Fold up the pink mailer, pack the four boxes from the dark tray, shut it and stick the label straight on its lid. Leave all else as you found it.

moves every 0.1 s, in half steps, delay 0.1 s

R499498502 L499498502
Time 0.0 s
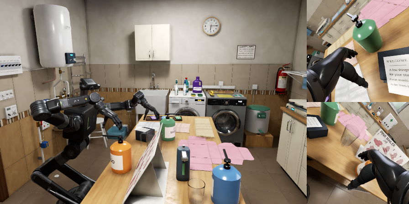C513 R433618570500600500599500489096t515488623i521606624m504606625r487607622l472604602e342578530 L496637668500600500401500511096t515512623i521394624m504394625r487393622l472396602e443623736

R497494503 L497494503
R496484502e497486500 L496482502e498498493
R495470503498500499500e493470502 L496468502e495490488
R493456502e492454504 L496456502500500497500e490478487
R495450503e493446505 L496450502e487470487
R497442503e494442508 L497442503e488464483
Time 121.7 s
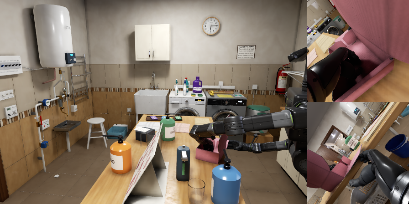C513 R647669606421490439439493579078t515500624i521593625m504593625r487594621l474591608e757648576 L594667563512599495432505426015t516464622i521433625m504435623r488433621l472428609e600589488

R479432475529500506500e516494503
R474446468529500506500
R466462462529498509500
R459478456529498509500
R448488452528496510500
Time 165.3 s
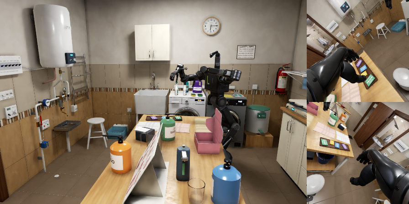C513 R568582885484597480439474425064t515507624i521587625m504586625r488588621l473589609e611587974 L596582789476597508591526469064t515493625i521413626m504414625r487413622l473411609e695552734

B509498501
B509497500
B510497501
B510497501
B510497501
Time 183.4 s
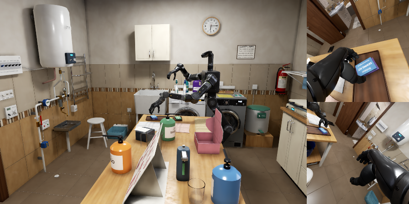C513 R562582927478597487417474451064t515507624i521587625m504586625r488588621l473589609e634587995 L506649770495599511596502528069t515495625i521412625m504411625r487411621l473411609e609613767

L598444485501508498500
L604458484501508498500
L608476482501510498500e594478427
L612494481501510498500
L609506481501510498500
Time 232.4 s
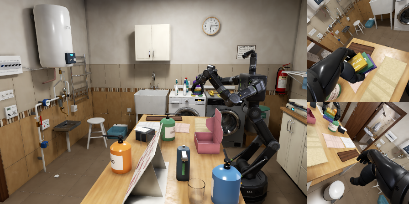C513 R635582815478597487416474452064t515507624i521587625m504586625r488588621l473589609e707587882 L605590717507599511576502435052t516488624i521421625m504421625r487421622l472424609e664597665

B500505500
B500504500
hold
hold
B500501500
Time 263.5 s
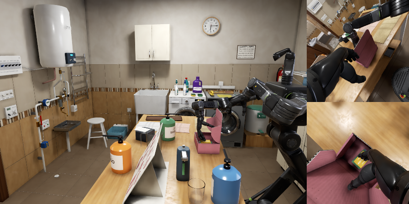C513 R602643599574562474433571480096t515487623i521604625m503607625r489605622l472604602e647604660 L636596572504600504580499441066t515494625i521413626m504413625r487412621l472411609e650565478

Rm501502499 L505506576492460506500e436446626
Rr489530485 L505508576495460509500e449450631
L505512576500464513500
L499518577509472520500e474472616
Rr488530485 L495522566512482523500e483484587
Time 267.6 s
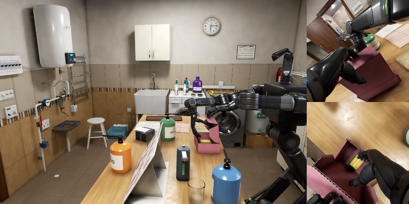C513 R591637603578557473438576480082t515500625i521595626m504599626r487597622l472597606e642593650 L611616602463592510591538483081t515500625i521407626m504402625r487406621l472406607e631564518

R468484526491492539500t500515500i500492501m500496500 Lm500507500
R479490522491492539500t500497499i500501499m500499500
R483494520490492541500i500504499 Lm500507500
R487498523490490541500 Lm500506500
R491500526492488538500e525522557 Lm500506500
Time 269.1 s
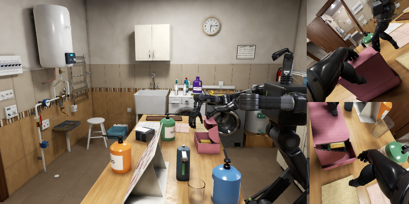C513 R592640640524597498428517433083t515498624i521596625m504596625r487596622l472597606e662603691 L609618602463592510591538483078t515500625i521407626m504407625r487406621l472406607e630565518

R610508546489476522500 L497512500501500496500
R618508532486480520500 L500510500
R622510515483484517500 L501506498
R621516498482486516500 Lm501503501e500494500
R617526477479488513500
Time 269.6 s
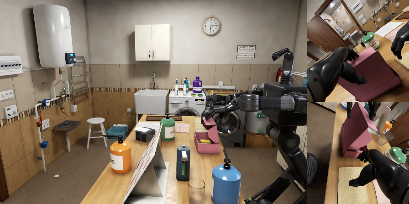C513 R619643649506599491440497420083t515498624i521596625m504596625r487596622l472597606e691605712 L608620602465593510591537483078t515500625i521407626m503408625r487406621l472406607e631567517

R609534462479492513500
R598544446480494512500 Lm501503500
R580546431482496509500 Lm501503500
R544544415488500505500
R516538399493508502500 Lm501502500
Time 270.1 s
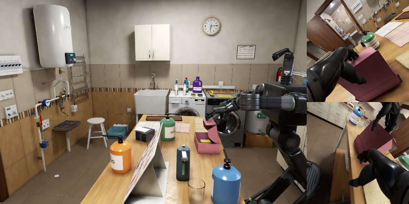C513 R642653637496597476446477419083t515498624i521596625m504596625r487596622l472597606e713601720 L608620602464593510591537483078t515500625i521407626m504407625r487406621l472406607e631566517

R497530387496514499500
R493524383496520499500
R490518383496524499500
R492514400496522499500
R494506438498514499500
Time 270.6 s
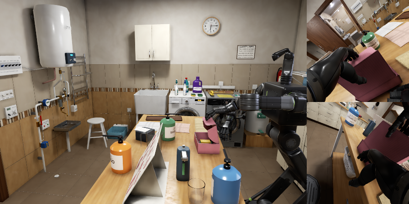C513 R641660609493596472435474429083t515498624i521596625m504596625r487596622l472597606e707625705 L608620602465593510592537483078t515500625i521407626m504407625r487406621l472406607e631566517

Lm500502500
hold
hold
R501498498
Lm500502500
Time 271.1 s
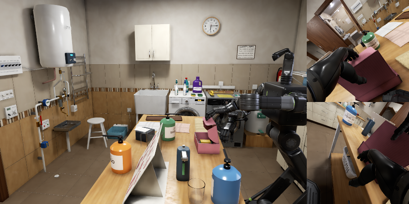C513 R641660604492596472432474431083t515498624i521596625m504596625r487596622l472597606e705632697 L608620602465593510591537483078t515500625i521407626m504407625r487406621l472406607e631566518

R497498497 L500504500
R483500502 L489512501
R470500501 L477520502498500496500
R466500500 L469528500
R470498501 L467530502499502494500
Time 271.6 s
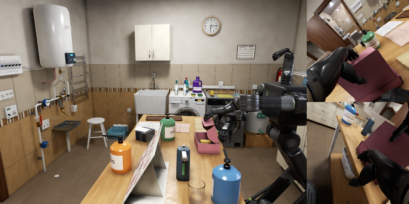C513 R638660604492596472432475431083t515498624i521596625m504596625r487596622l472597606e703632697 L606622602465593510592536483079t515500625i521407626m504407625r487406621l472406607e630567518

R484498500 L470534501499502489500
L476534501497500485500i499501500m500502501
R501498498 L480532502498500483500
L486526501499500486500e499502504
L494516501e499498504
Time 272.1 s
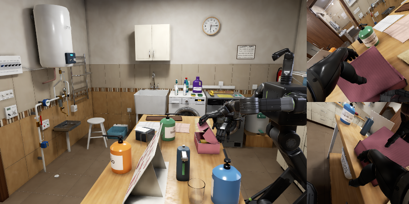C513 R634660605492596472432474431083t515498624i521596625m504596625r487596622l472597606e701632696 L598630603474596508595527482080t515500625i521405625m504406626r487406621l472406607e630571517

L501506498499500494500i500503500e500498500
L506504499
hold
Lm500502500
Li500503501
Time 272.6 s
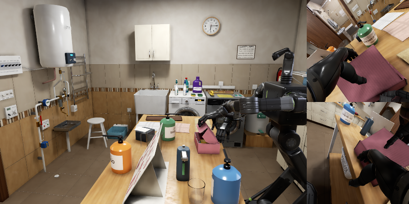C513 R634660605492596472432474431083t515498624i521596625m504596625r487596622l472597606e701631696 L597631603476597508595525482079t515500625i521406625m504407626r487406621l472406607e630570518

L504504498
L498514499500500497500
R500498497500502500500 L493524499498500493500
L490530500497502487500i501504500m501502499
L493530499497502485500
R501498498 L496530499497500479500
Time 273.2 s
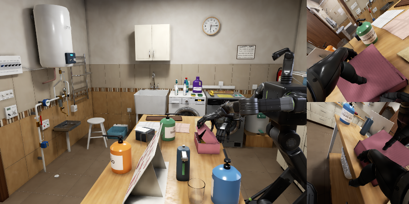C513 R633660604492596472431474432083t515498624i521596625m504596625r487596622l473597606e701631696 L595635603480598507596521482079t515500625i521406625m504407625r487406621l472406607e630572518

L497528500494500472500m500502500r500503500l500502501
L494526501494500469500t500495501i499505501r500507500l500505502
L493524502494500469500t500494501e497500516
L493524502494500469500m500503501e497500523
L490524502494500472500r500501500
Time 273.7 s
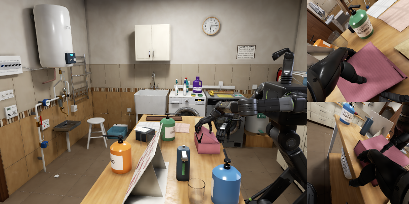C513 R634660604492596472432474432083t515498624i521596625m504596625r487596622l473596606e701632696 L593641603501600503598500481077t515499625i521406625m504407625r487410621l472410609e630573521

L487524503498500477500
Rl498501500 L489524501500500484500r500501500
L494514501t501495500
Lt501493500m500501499
Lt501491500i500504500r500502500
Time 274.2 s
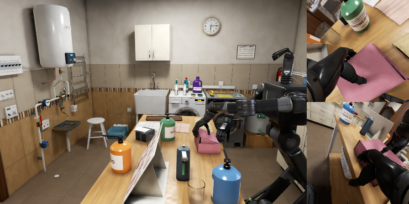C513 R634660604492596472432474432083t515498624i521596625m504596625r487596622l473596606e701632696 L590646604518598500597482482079t514502625i521407626m504408626r487411621l472411609e629575525

Lt501490501i500505500m500502500
Lt501488501i500506500m500503500
L500502500t501491502i500504501m500501501r500499501l500499499
L496504499t501498501i500498501m500496500r500495500l500494498
Rl498502499 L492508501t501505500i500495501m500491500r500488500l500492497
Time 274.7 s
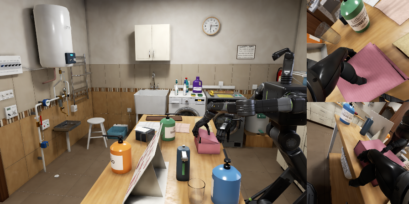C513 R634660604492596472432474432083t515498624i521596625m504596625r487596622l472596607e701632696 L590646604518598500597482482079t514502624i521408626m504409626r487411622l473411609e629576525

L489510501t500506500i500492500m500490500r500489500
Rl499502499 L490510500500500503500t500504500i500492499r500492500l499492497
L493508499501500506500t501502500i500496499
L498504499503500515500
Rl498503498 L503502497504500527500t500497501
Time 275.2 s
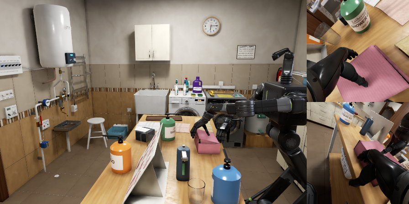C513 R633660604492596472432474432083t515498624i521596625m504596625r487596622l473596607e701632696 L587648604517599501597484481096t515511623i521399625m504399626r487399622l472402605e629577526

L505498497506500534500
Rl498504498 L508498496506500536500t500495501e502504481
L507500498508500535500t500495501l500498499e501504486
L507502498506500534500t499494501
L507504498507500526500
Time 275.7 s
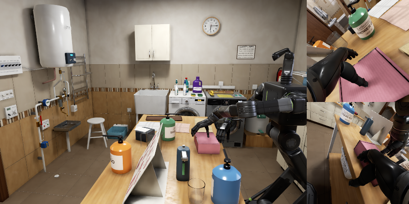C513 R634660604492596472432474432083t515498624i521596625m504596625r487596622l472596607e701632696 L587648604490599505598511481096t515511623i521399625m504399626r487399622l472400605e630577522

Rl500502499 L507510498505500519500t500492502
Rl500501500 L504516498
L503520497t501491503
Rl500501500
Lt501491502
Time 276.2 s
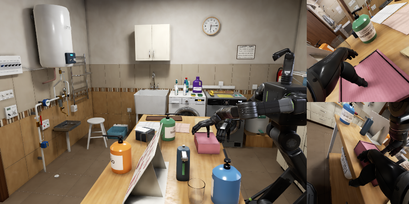C513 R634660604492596472432474432083t515498624i521596625m504596625r487596622l472597606e701632696 L588646604481598508596520481096t514510624i521399625m504399626r487399622l472399604e630578521

Lt501491502
L500518497
L500514497t502490502
R493500499 L495510496
R483500499 L485510496t502490502
R470498496 L471510494t501489503
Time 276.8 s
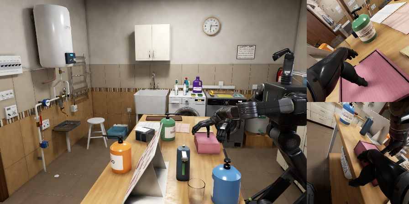C513 R634660604492596472432474432083t515498624i521596625m504596625r487596622l472596607e701632696 L588646604482598508596519481096t515509624i521399625m504399626r487399622l472399604e630578521

R449498492 L449510492t501488503
R434498492l499503499 L435510491t500488503e501508506
R431500493 L429510488501500506500e500506510
R434500492l499504498 L434510489e500504510
R440500492l499503499 L438510490t499491502e499508514
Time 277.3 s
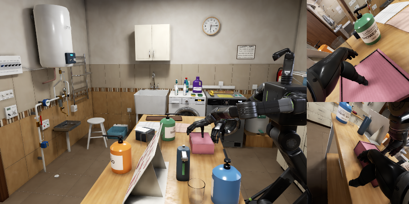C513 R622660603492596472432474432083t515498624i521596625m504596625r487596622l473596607e692632692 L576646603481598508596520481093t517507625i521399625m504399626r487399622l472399604e630578522

R441498493 L441510490t498491501e500510513
R441498493l498502499 L441510490e499512517
R441498493l498500500 L439510489e499514520
R440498492l498501500 L436512489t497492501e498514527
R438498493l498502499 L435512491
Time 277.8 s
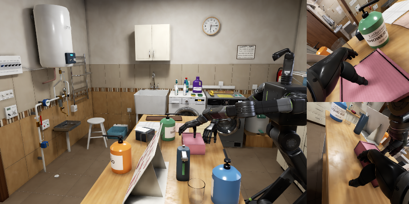C513 R607660602492596472432475432083t515498624i521596625m504596625r487596622l472598606e682630686 L562646601481598508596520481093t517506625i521399625m504399626r487399622l472399604e629578526

R443500494l499501499 L441512490t497493501
R455500494l500499500 L452512492t497493501
R474500497l499503499 L472512493
Rl498504498 L488512495t497493501
R498498499l498502499
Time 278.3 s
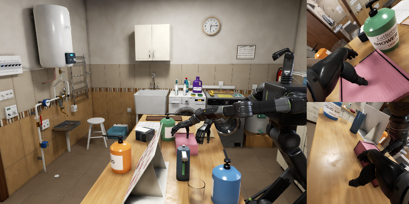C513 R595660600492596472432475432083t515498624i521596625m504596625r487596622l472597606e674628680 L549646600481598508596520481093t516507624i521399625m504399626r487399622l472399604e629580532

Rl499498501 Lt497494501
Rl500498501
Lt497495501
R501500498
R500500497 Lt497495501
R500500497
Lt497496501
hold
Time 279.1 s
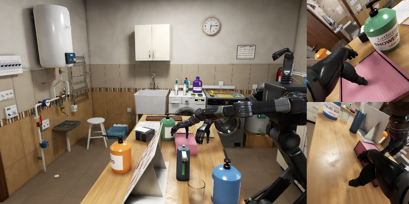C513 R594660600492596472432474432083t515498624i521596625m504596625r487596622l472596607e674628679 L549646600481598508596521481093t515506625i521399625m504399626r487399622l472399604e629580532

hold
R517472524 L500474490
R529444550502500501500 L501436483t497497500
R521420569505500504500 L502402478t500501500e498442462
R504412568509500505500 L511398478500502503500t502504499e501436462
